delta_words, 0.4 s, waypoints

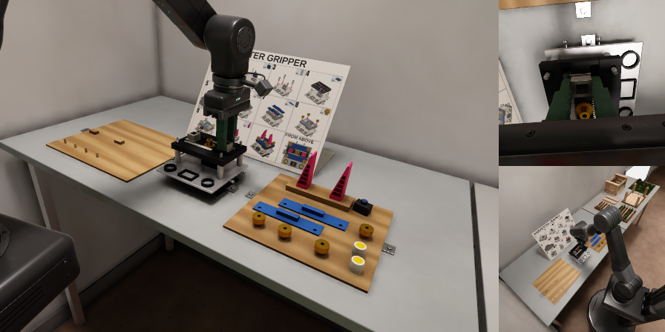R -31 298 658, -1 100 0, -51 0 -86, 23. Base. Camera 399, 3 47 88, 100 -7 0

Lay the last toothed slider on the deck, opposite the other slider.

R left 1 down 3 cw 1 open 15 B500500500
